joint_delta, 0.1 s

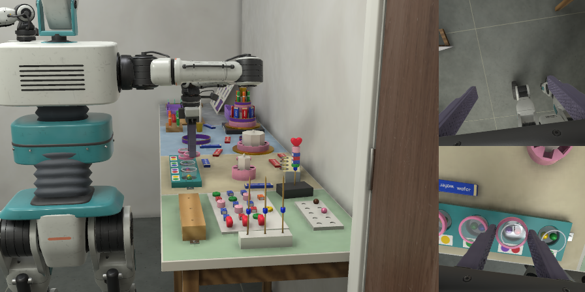R joints 84 94 -95 130 -97 81 -54, 296 -393 89, 0 -1 -100, -100 0 0, 59. L joints 120 42 -95 106 -65 98 -115, 406 172 312, 0 0 -100, 0 -100 0, 128. Torso joints 375. Base. Camera -1486 -282 556, 96 -11 -24, -12 -99 0

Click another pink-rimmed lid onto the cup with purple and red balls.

R486488492518486485532494 B500500500
